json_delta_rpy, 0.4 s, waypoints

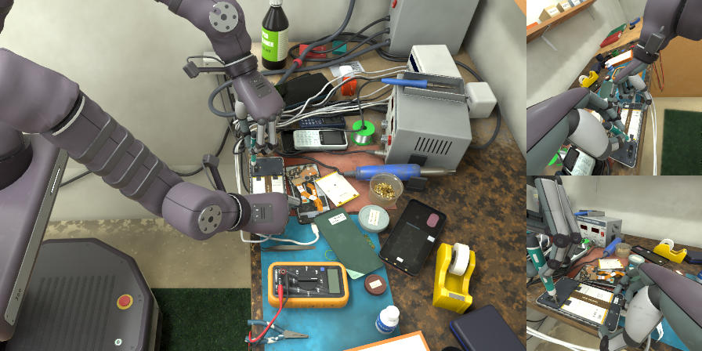R 637 16 796, 6 50 -86, 100 0 7, 39, tips 15 4 133, 15 81 134, 7 35 80, -9 32 70, -22 32 62. L 611 114 881, -4 -6 -100, -65 76 -2, 3, tips 15 -33 139, 24 -49 140, 7 -53 141, -9 -29 61, -22 -33 54. Camera 605 -506 1549, 3 63 -78, 100 -4 1

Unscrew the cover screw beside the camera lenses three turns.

{"right": {"position": {"x": -0.2, "y": 0.2, "z": -1.7}, "rotation": {"roll": 0.0, "pitch": 0.1, "yaw": 0.0}, "grip": 0.33, "thumb": {"thumb_x": -1.2, "thumb_y": 0.6, "thumb_z": -0.1}, "index": {"index_x": -1.0, "index_y": -1.6, "index_z": 0.1}, "middle": {"middle_x": 0.0, "middle_y": 0.0, "middle_z": 0.1}, "ring": {"ring_x": 0.0, "ring_y": 0.1, "ring_z": -0.7}, "little": {"little_x": 0.0, "little_y": 0.1, "little_z": -0.2}}, "left": {"position": {"x": -1.7, "y": -0.7, "z": -1.5}, "rotation": {"roll": 0.0, "pitch": -0.8, "yaw": 20.7}, "grip": 0.00, "thumb": {"thumb_x": 0.7, "thumb_y": -7.8, "thumb_z": -2.1}, "index": {"index_x": -1.1, "index_y": 2.5, "index_z": -1.2}, "middle": {"middle_x": -0.5, "middle_y": 5.9, "middle_z": -2.6}, "ring": {"ring_x": 0.0, "ring_y": 0.1, "ring_z": 0.0}, "little": {"little_x": 0.0, "little_y": 0.3, "little_z": 0.5}}}
